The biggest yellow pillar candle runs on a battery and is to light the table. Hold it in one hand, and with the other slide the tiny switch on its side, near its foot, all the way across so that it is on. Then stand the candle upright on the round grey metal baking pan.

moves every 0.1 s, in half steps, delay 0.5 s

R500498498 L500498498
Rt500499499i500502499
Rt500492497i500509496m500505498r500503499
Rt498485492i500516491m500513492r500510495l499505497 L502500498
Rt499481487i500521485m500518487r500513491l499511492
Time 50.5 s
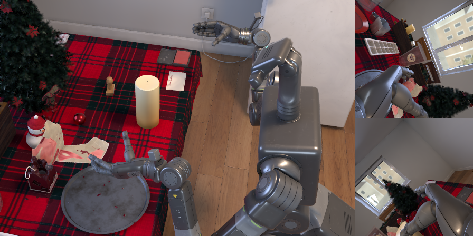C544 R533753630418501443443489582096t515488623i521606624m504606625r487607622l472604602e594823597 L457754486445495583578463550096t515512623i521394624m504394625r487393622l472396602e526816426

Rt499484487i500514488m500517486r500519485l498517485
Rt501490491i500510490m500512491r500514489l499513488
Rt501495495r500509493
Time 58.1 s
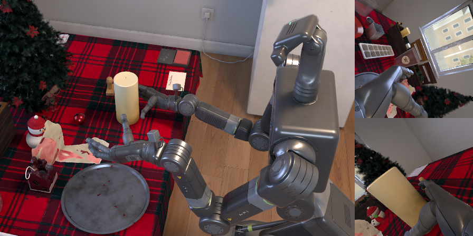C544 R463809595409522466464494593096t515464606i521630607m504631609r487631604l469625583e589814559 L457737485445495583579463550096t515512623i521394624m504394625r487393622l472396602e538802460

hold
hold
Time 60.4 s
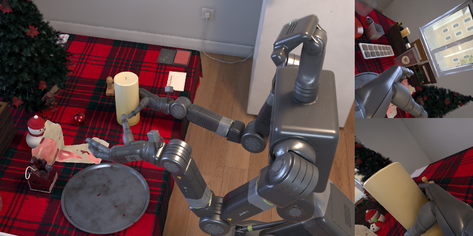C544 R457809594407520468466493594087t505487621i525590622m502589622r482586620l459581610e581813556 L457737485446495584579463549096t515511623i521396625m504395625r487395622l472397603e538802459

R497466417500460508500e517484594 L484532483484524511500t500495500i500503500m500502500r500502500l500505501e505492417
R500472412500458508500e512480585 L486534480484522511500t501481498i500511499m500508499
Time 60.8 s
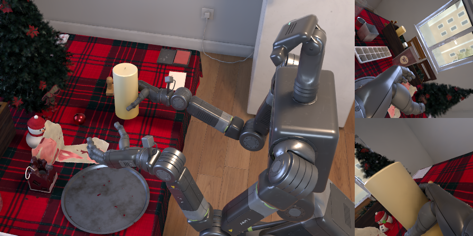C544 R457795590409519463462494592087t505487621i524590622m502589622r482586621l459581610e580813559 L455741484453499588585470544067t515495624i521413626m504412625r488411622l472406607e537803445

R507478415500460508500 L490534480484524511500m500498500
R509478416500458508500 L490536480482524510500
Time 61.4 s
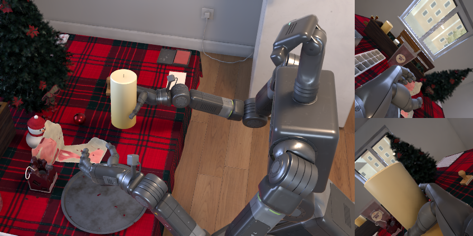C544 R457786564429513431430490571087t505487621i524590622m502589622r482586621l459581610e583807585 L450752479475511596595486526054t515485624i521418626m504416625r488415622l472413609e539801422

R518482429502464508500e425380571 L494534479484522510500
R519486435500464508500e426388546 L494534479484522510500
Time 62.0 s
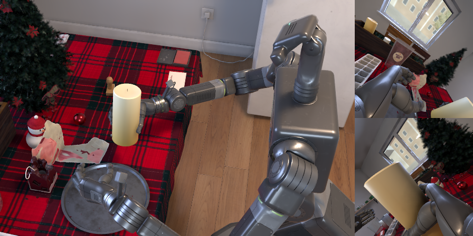C544 R462781537462508408408483536087t505487621i524590622m502589622r482586621l459581610e571787609 L448764472496526596600499504060t515491624i521416626m504416625r488415622l472413609e538796411

R530492428502460508500 L507542486484522510500
R531492432502460508500 L519538502486518509500
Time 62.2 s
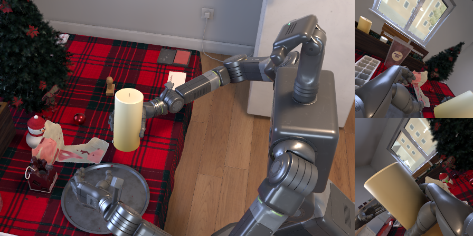C544 R464780530473507404405481526087t505487621i524590622m502589622r482586621l459581610e564776613 L447768470503531595600502497060t515491624i521416626m504416625r488415622l472413609e537794410

R530492439501462506500 L534532526491512506500
R528494445501466506500 L543524542
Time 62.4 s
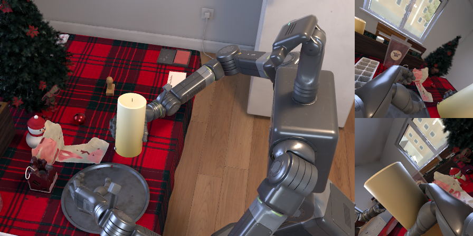C544 R467779523486506401403479512087t505487621i524590622m502589622r482586621l459581610e557768614 L447772468509537593599505489060t515491624i521416626m504416625r488415622l472413609e536793409

R525496454501472506500 L545516548
R523496463501476506500 L539512543
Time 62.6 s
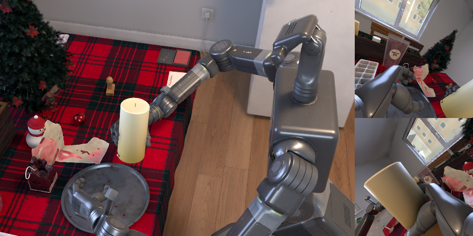C544 R470779516500506400403476499087t505487621i524590622m502589622r482586621l459581610e550762612 L447776465514542590598508481060t515491624i521416626m504416625r488415622l472413609e534791408

R517496472501482504500 L532508536
R512496479500486502500 L527508531
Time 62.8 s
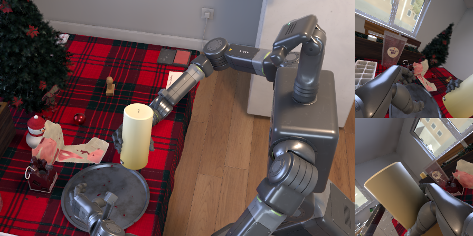C544 R474778509513506401405473486087t505487621i524590622m502589622r482586621l459581610e545758608 L448781465519547586596510474060t515491624i521416626m504416625r488415622l472413609e534790408

L521504524
L518504519
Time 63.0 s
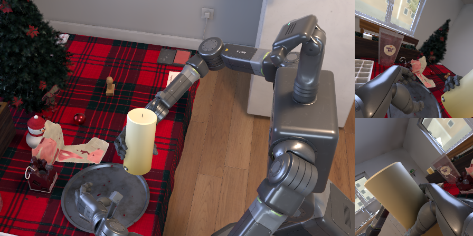C544 R477778504525507403408472474087t505487621i524590622m502589622r482586621l459581610e540756604 L452784468520549585595510471060t515491624i521416626m504416625r488415622l472413609e537793408

R502496502
hold
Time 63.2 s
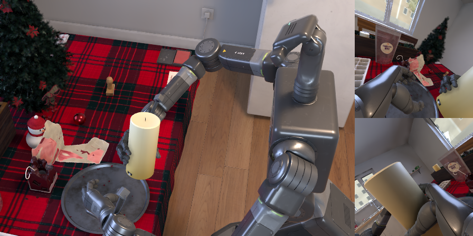C544 R480778500533508406411470466087t505487621i524590622m502589622r482586621l459581610e537755601 L456785473520549585595511471060t515491624i521416626m504416625r488415622l472413609e540795409

hold
hold
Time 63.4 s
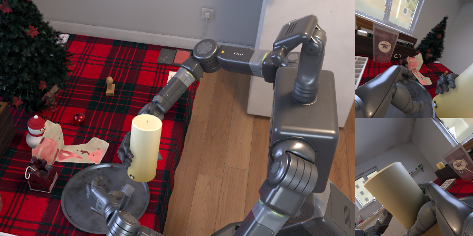C544 R481778497538508408413469462087t505487621i524590622m502589622r482586621l459581610e535754599 L458786476520549585595511471060t515491624i521416626m504416625r488415622l472413609e541797410

hold
hold
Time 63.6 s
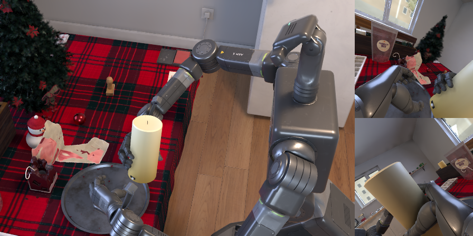C544 R481778497539508408413469461087t505487621i524590622m502589622r482586621l459581610e535754598 L460787478520549585595511471060t515491624i521416626m504416625r488415622l472413609e543797410

R505496503 L504496501
hold
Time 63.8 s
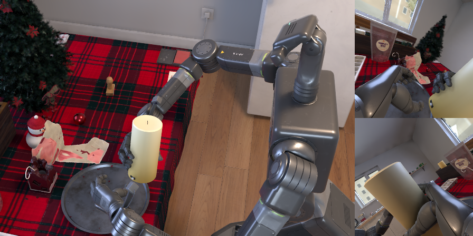C544 R481778497539508408413469461087t505487621i524590622m502589622r482586621l459581610e535754598 L460787478520549585595511471060t515491624i521416626m504416625r488415622l472413609e543798410

L504496501
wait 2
L508500509
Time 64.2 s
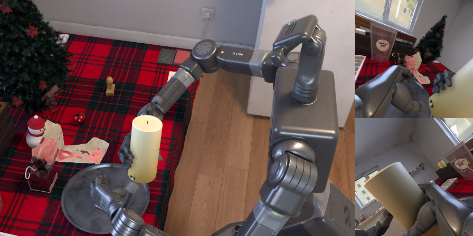C544 R481778497539508408413469461087t505487621i524590622m502589622r482586621l459581610e535754598 L460787478520549585595510471060t515491624i521416626m504416625r488415622l472413609e543798410

L513504516
L517506521
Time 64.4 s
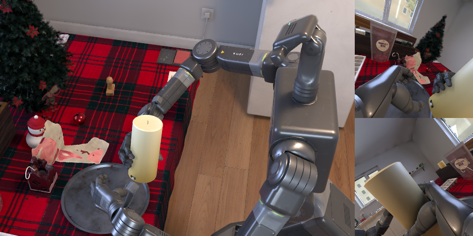C544 R482778497539508408413469461087t505487621i524590622m502589622r482586621l459581610e535754599 L461787478520549585595511471060t515491624i521416626m504416625r488415622l472413609e543798410

L517506521
L513504522
L511504524
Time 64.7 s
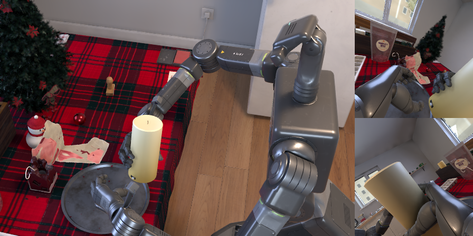C544 R481778497539508408413469461087t505487621i524590622m502589622r482586621l459581610e535754599 L461787478520549585595511471060t515491624i521416626m504416625r488415622l472413609e543798410

L506502521
L504502518
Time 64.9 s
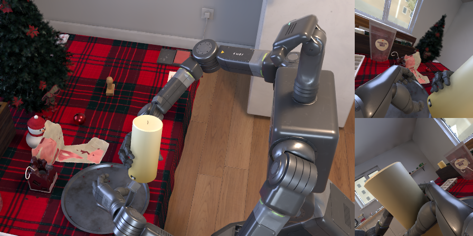C544 R481778497539508408413469461087t505487621i524590622m502589622r482586621l459581610e535754599 L462788480520549585595510471060t515491624i521416626m504416625r488415622l472413609e544798410

L501500514
L503500514
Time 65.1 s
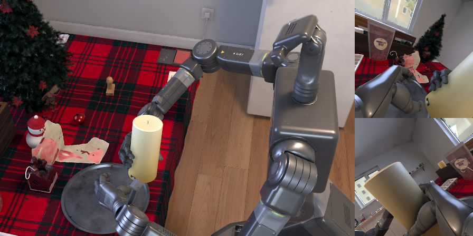C544 R482778497539508408413469461087t505487621i524590622m502589622r482586621l459581610e535754599 L463788482520549585595511471060t515491624i521416626m504416625r488415622l472413609e545799411

L501498514
L500498512
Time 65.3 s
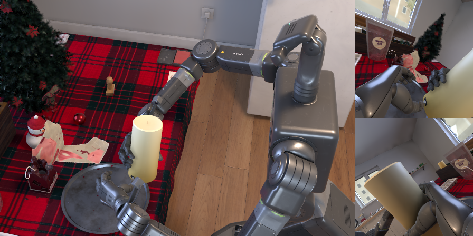C544 R482778497539508408413469461087t505487621i524590622m502589622r482586621l459581610e535754599 L464789484520549585595511471060t515491624i521416626m504416625r488415622l472413609e545800412

R502494500 L499500513
L499500515t501499500
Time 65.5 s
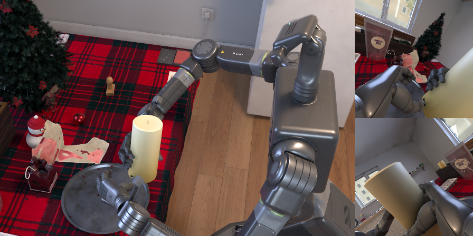C544 R482778497539508408413469461087t505487621i524590622m502589622r482586621l459581610e535754599 L464789486520549585595510471060t515491624i521416626m504416625r488415622l472413609e545800413

L497500515
L497500515t503498501
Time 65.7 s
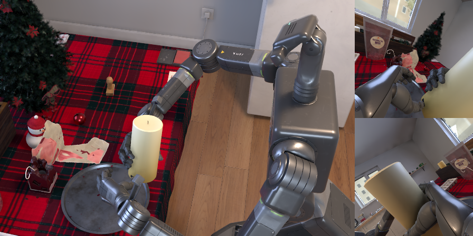C544 R481778497539508408413469461087t505487621i524590622m502589622r482586621l459581610e535754599 L464790487520549585595510471060t515491624i521416626m504416625r488415622l472413609e545800413

L497500515t504497501
L497500515
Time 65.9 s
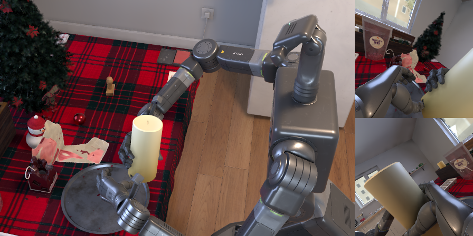C544 R481778498538508408413470461087t505487621i524590622m502588622r482586621l458581610e535754599 L463790488520549585595510471061t514492624i521416626m504416625r488415622l472413609e544800414

L497500517t505495501
L497500517t506493501
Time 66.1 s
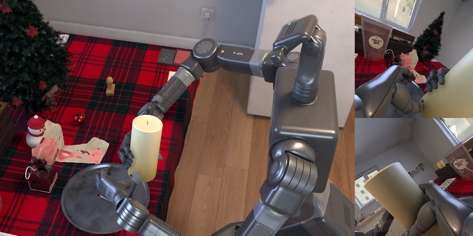C544 R481779498538509408413470461087t505487621i524590622m502588622r482586621l458581610e535753599 L463790489521549585595510471062t513492624i521416626m504416625r488415622l472413609e544800415

L497500517
L497500517t508490500
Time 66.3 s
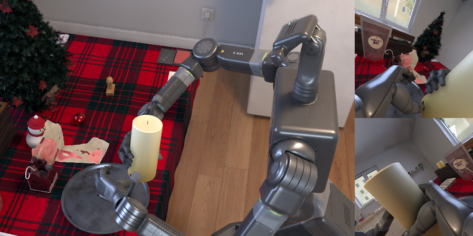C544 R481779498538509408413470461087t505487621i524590622m502588622r481586621l458581610e535753599 L462790489521549585595510471063t512494624i521416626m504416625r488415622l472413609e543800415

L501500516500498502500t508488500
L503500514t509486500
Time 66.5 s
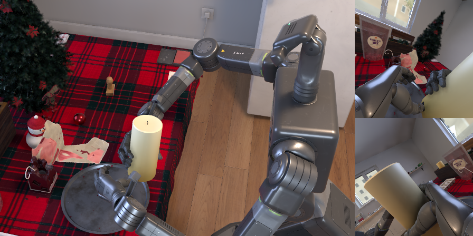C544 R481779498537510408413470461087t505487621i524590622m502588622r481586621l458581609e536753599 L461790490521549585595510470064t512495624i521416626m504416625r488415622l472413609e542800416

Lt509486500
Lt510486500
